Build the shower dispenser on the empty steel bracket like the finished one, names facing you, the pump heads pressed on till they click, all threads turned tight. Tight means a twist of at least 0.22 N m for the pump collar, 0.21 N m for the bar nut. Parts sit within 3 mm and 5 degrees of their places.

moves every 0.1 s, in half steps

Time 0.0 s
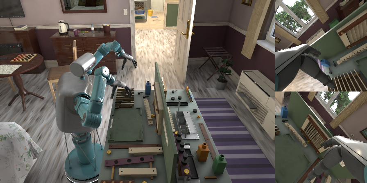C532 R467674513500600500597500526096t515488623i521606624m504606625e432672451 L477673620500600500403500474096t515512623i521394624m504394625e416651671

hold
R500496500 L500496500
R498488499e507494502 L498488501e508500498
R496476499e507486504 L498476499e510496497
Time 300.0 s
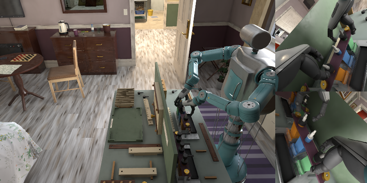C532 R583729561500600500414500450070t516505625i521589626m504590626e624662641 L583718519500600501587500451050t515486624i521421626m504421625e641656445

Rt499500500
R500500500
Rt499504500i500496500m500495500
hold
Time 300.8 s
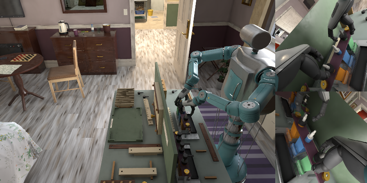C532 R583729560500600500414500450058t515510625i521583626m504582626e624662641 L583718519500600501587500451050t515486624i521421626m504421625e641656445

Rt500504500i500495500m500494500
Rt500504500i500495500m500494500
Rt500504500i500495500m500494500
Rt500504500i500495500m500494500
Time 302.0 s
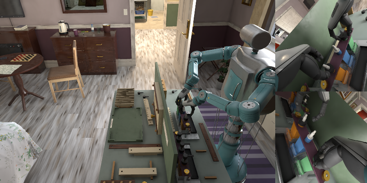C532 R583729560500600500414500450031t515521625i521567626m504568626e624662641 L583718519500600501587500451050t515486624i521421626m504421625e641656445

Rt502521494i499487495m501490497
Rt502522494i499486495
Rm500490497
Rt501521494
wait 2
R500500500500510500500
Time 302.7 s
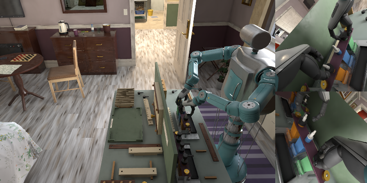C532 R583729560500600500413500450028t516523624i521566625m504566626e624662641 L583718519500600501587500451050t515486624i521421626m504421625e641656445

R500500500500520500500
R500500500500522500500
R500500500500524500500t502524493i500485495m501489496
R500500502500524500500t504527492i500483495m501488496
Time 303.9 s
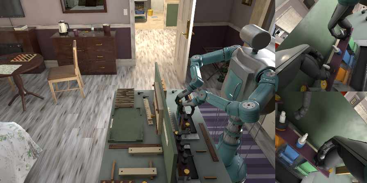C532 R583729560499600500400499497027t510524624i521564625m504567626e623667632 L583718519500600501587500451050t515486624i521421626m504421625e641656445

Rt512530490m501485494
hold
hold
Rt507516497i499491498m500492498 Lt500495500i500505500m500504500
Rt499500500i499500500m499500500
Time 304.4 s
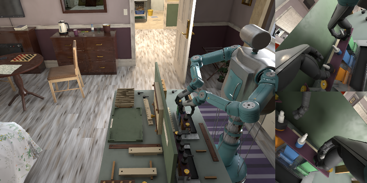C532 R583729560499600500400499498028t510524624i521564625m505568627e623668631 L583718519500600501587500451047t516484624i521423626m504422625e641656445

Rt500499500i500501500m499501500 Lm500504500
Rt500499500i500501500m499501500 Lt500493499i500504499
Rt501498500i500501500m500501500 Lt500499500i500501500
Rt501497500i500502500m500502500 Lt500495499i500504499m500502500
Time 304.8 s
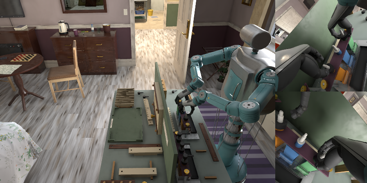C532 R583729560499600500400500499032t510521624i521567626m504570627e623668631 L583718519500600501587500451038t516479624i521427625m504425625e641656445

Rt502493500i500509500m500508499 Lt499502500i500499500m500501500
Rt504492500i499514499m500511498
Rt504494500i499513499m500508498 Lt500503501
Rt503498500i500506499m500503499
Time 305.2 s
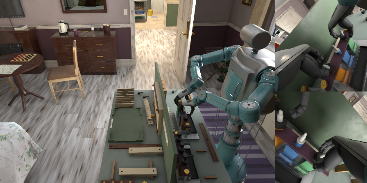C532 R583729561500600501400500499051t514514624i521581625m504580625e623668632 L583718519500600501587500451039t515481624i521426625m504426625e641656445

Ri500500501
Rt501500500
hold
hold
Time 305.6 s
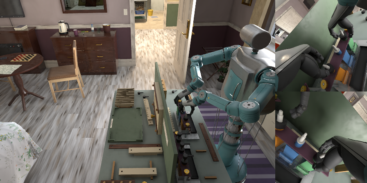C532 R583729561500600501400500499051t515514624i521580626m504580625e623668632 L583718519500600501587500451040t515481624i521426625m504426625e641656445

R500484500
R500458502i500500499
R504456526500498500500
R512480569500494498500
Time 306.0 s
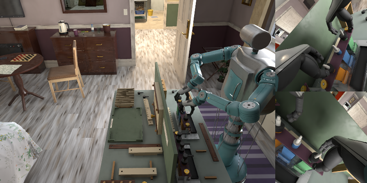C532 R583723562499600500400499499050t515514624i521579625m504580625e623665634 L583718519500600501587500451040t515481624i521426625m504426625e641656445

R518508603500490498500e534488605
R521528617500488500500e547490612
R523538618500486500500e561494611
R525542618500488498500e570494606
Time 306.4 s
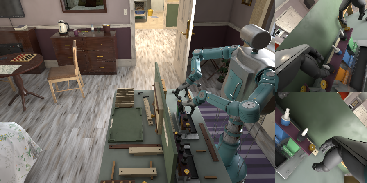C532 R587727586500600500400500490050t515514624i521579625m504580625e633663657 L583718519500600501587500451040t515481624i521426625m504426625e641656445

R523540620500488500500e575490595
R523542620500488500500e580486587
R521542621500488500500e581482575
R523540618500488500500
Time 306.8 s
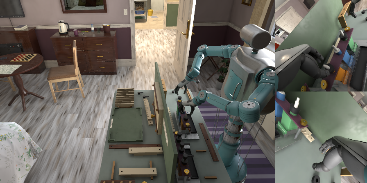C532 R593737615500600500402500480050t515514624i521579625m504580625e649660676 L583718519500600501587500451040t515481624i521426625m504426625e641656445

R520538611500488500500
R517534597500490498500
R512530569500494498500
R507526537500496500500
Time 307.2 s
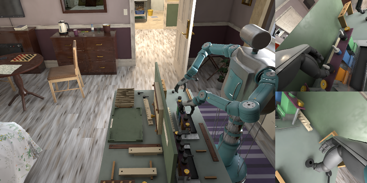C532 R596744633500600500403500474050t515514624i521579625m504580625e662657684 L583718519500600501587500451040t515481624i521426625m504426625e641656445

R503520516
R500512504
R498506500
hold
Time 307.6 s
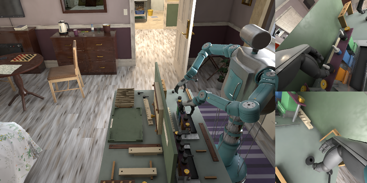C532 R597746634500600500404500473050t515514624i521579625m504580625e663658684 L583718519500600501587500451040t515481624i521426625m504426625e641656445

hold
hold
R500526496
R499550494
R500562496
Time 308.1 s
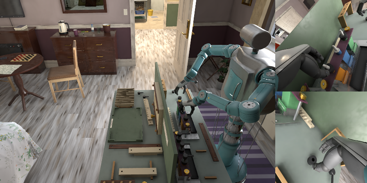C532 R597751633500600500404500473050t515514624i521579625m504580625e661661683 L583718519500600501587500451040t515481624i521426625m504426625e641656445

R500560498
R500548498e489524485
R500530500
R500516500
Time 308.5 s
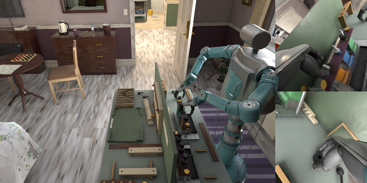C532 R596761633500600500404500473050t515514624i521579625m504580625e659667680 L583718519500600501587500451040t515481624i521426625m504426625e641656445

R502510500
R500504500
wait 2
Rt500505500i500496500m500496500
hold
